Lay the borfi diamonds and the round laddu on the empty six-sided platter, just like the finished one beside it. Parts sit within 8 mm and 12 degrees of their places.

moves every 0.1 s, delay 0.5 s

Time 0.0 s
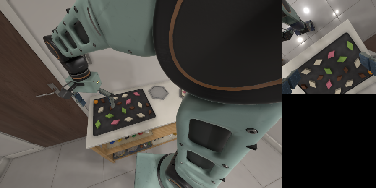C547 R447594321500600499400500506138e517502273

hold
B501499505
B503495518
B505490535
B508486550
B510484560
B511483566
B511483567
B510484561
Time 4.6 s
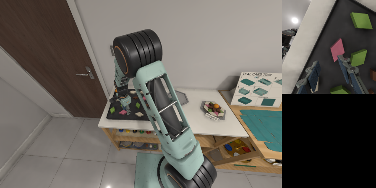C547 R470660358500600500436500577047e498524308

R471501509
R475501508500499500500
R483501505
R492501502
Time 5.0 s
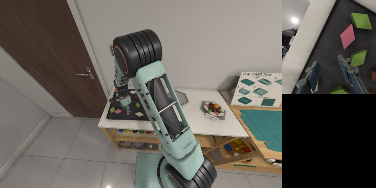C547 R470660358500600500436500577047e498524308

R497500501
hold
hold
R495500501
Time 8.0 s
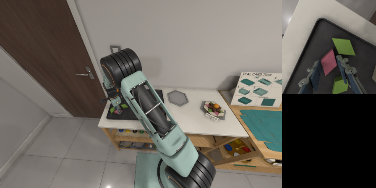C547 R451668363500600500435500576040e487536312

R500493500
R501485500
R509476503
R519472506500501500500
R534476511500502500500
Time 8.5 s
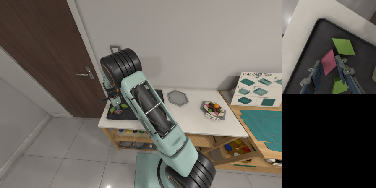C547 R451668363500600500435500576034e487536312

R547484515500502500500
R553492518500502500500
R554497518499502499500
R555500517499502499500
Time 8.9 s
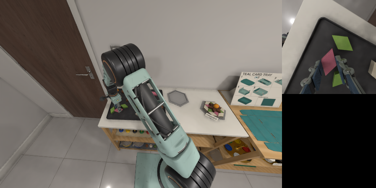C547 R452662363500600500435500576034e489532310

R555500517500502500500
R555500517500502500500
R554500517500502499500
R554500518500502499500
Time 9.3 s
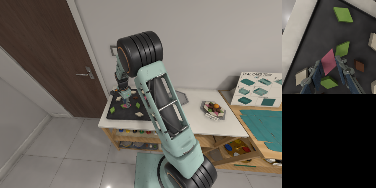C547 R470654369499600501437499578034e499525310

R554500517500502499500
R555500517500503499500
R554500517
R554500518500502500500
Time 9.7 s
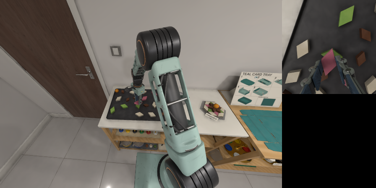C547 R497654378500600500440500580034e511524315

R554500518500502500500
R554500517500502500500
R554500517501502499500
R554500517501502499500
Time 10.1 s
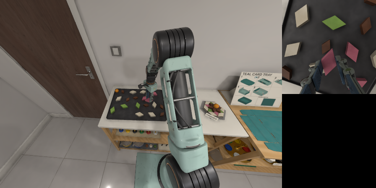C547 R521654385500600500443500582034e521525320

R554500518500502500500
R553501517500502500500
R551503516500502499500
R544506514501502499500
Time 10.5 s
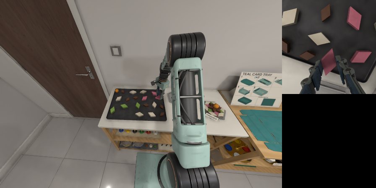C547 R544654393500600500445500584034e533529325

R535510511501502500500
R522511507501502500500
R511510504
R502506501500501499500
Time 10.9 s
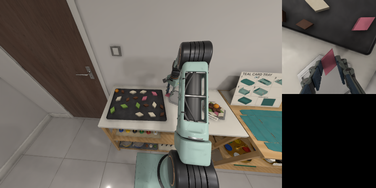C547 R564654400500600500447500585034e544536330

hold
R500500500
hold
hold
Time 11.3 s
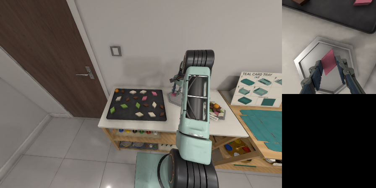C547 R580658405500600500450500586034e552544334

R500501502
R501503503500501500500
R501505503
R501507502500501500500
R500509500
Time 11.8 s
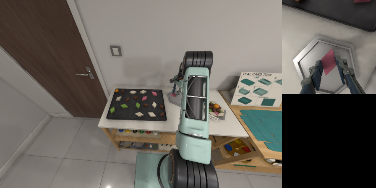C547 R581660405501600500451500587034e553545335

R500510500
R500510500
R500509500
R500507500
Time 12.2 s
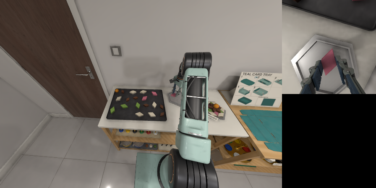C547 R581661406501600500451500587034e553546335

R500505500
hold
R500501500
R500500500
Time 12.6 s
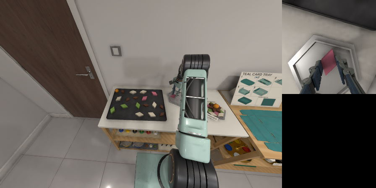C547 R581665406501600500452500588034e553549337

hold
R500500500500500500505
hold
hold
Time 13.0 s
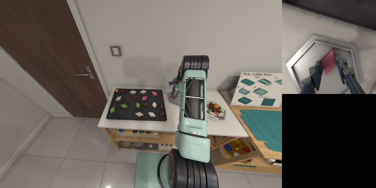C547 R581667406501600500452500588034e554550337

hold
R500499500
R500494500
R498487500
R489481499500495500500
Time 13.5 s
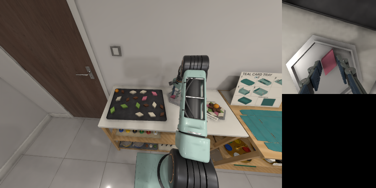C547 R581667406500600500452500588039e554550337

R476478498500490500508
R462482497500487500500
R452489495500487500500
R446495495499487501500
R445498496499487501500
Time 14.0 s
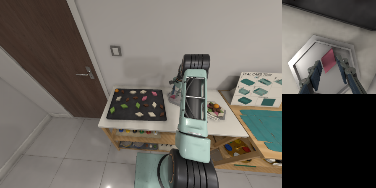C547 R580664406501600500451500587039e553549336

R446500495500487500500
R445500495500487500500
R445500495500487500500
R445500495499487500500
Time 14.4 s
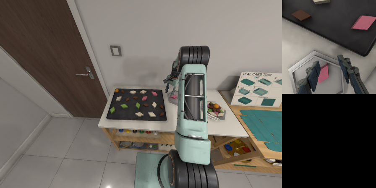C547 R566657405501600501437500578047e546540333

R447501495499487500500
R450502496500487501500
R458504496500487501500
R466506497500488500500
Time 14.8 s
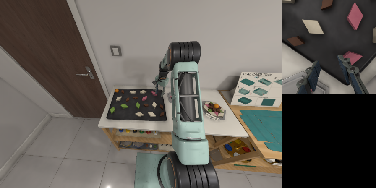C547 R539657402500600501422500563047e536536331

R478508499500489500500
R488508499500491501500
R495505499
R499502500500499500500
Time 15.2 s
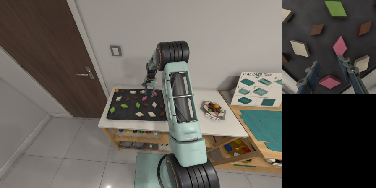C547 R517657400500600500411500546047e526535330

R500500500
hold
hold
R501502502
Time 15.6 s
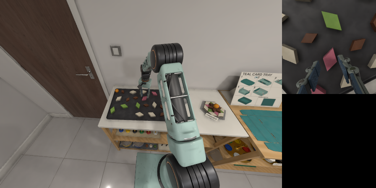C547 R508660399500600500405500532047e521537330

R501505503500499500500
R501507504
R500508504
R500510502
R500511500
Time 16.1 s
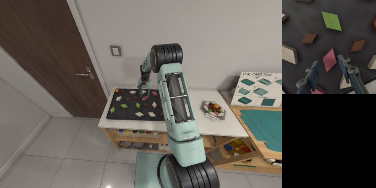C547 R508661399500600500405500532047e521538331

R500509500
R500506500500499500493
R500504500
hold
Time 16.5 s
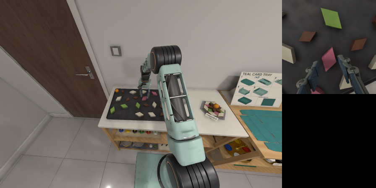C547 R509663401500600500405500531047e521540332

hold
R500500500500501500492
hold
hold
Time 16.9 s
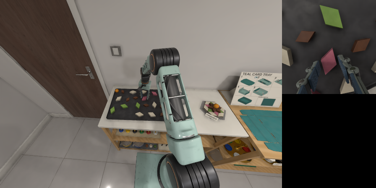C547 R509667401500600500405500530046e521542334

hold
hold
hold
R500494500
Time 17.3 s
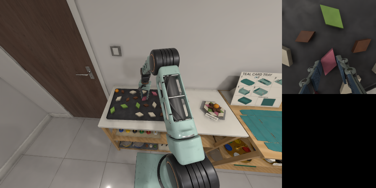C547 R509668401500600500405500531035e521543334

R501487500500499500500
R506478501500498500500
R514474502500497500500
R529476504500497500500
R542482506500496500500
R550490508499496500500
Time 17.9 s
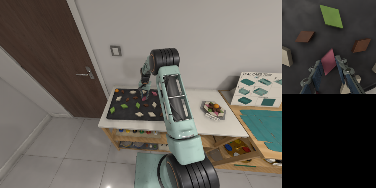C547 R509667401500600500405500531034e521542333

R552495509500496500500
R552499508500496500500
R551500508500496500500
R552500508500496500500
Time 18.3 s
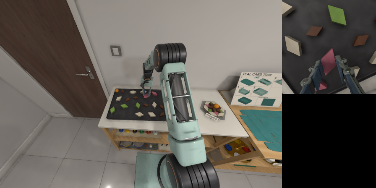C547 R515657402500600501404500527034e526537331

R552500508500496500500
R553500508500495499500
R552501508500495499500
R551500508500496500500
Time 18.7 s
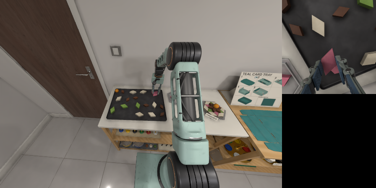C547 R534654405500600500402500522034e537537331

R552500508500496500500
R550502508500496499500
R546504507500496499500
R539507506500496499500
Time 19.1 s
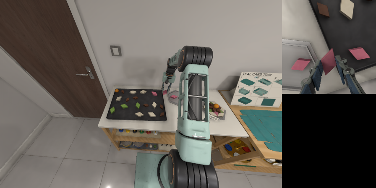C547 R560654409500600500401500514034e549541333

R531510505501496500500
R518511503501497500500
R509510501500497499500
R502505501500498499500
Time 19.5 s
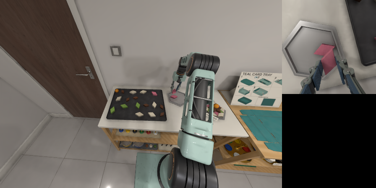C547 R582654412500600500400500508034e560549335

hold
R500500500
hold
hold
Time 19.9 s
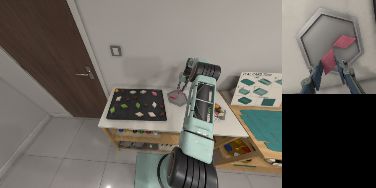C547 R595658414499600500400499503034e568559336

R500503501500501500500
R500507501
R500510500500501500500
R500511500
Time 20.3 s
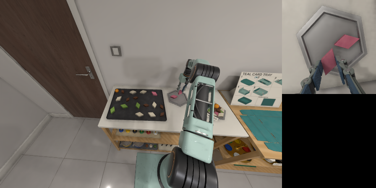C547 R596660414500600500400500501034e568560337

R499511500
R499510500
R500508500
R500505500
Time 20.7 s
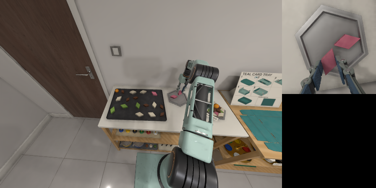C547 R596662415500600500400500502034e568561337

hold
R500500500
hold
hold
